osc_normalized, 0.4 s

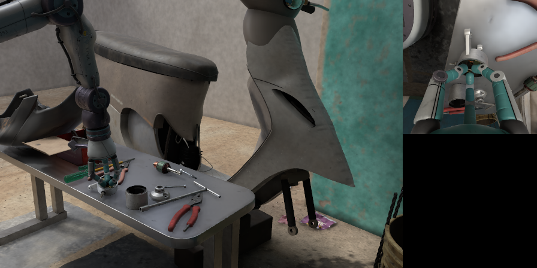R 429 -26 489, 11 -1 -99, 98 -15 11, 9, tips 0 -11 123, 9 5 123, -10 6 123. Camera -155 -843 932, 73 61 -30, 65 -76 1

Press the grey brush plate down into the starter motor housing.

[-0.003, -0.003, -0.037, 0.000, 0.000, 0.000, 0.81, 0.000, 0.000, 0.000, 0.019, 0.011, 0.005, 0.000, 0.000, 0.000]
